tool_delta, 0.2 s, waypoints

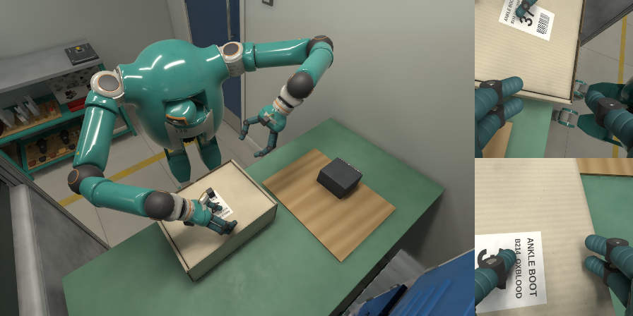R -57 673 343, 63 74 23, 53 -19 -83, 66, tips 0 -45 145, 12 38 147, -12 38 147. L 31 541 534, -57 80 -17, -67 -33 67, 59, tips 0 39 146, 12 -37 147, -12 -38 147. Base. Camera 808, -2 75 66, 100 3 0

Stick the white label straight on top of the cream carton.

R493515512497498498487t500510501i500500500m500500500 L501498500500500500501t500500500i500500500
